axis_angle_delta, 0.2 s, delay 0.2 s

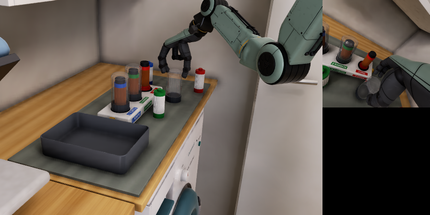R 655 -195 124, 0 0 -100, 100 5 0, 66, tips 19 14 148, 31 99 150, 8 99 150, -13 48 80. Camera -35 692 474, 59 -70 -41, -75 -66 4

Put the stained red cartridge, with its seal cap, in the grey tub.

position: 1.9 1.5 6.4; rotation: -0.06 -0.15 0.99 1.3; gripper: 6.6; thumb: 0.0 -0.1 0.0; index: 0.0 0.0 0.0; middle: 0.0 0.0 0.0; ring: 0.0 0.0 -0.1
